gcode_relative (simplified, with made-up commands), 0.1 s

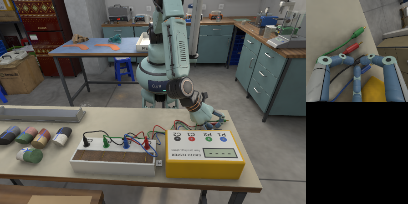R 498 238 11, -4 61 -79, 84 45 31, 17, tips 0 -16 133, 14 8 133, -14 8 133. Base. Camera 1052 30 516, -83 -6 -56, -6 100 -3

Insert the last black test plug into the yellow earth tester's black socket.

G91 G1 X0.0 Y0.0 Z0.0 A0.0 B0.0 C0.0 S16.8
M100 (middle) -0.9 0.2 -0.1
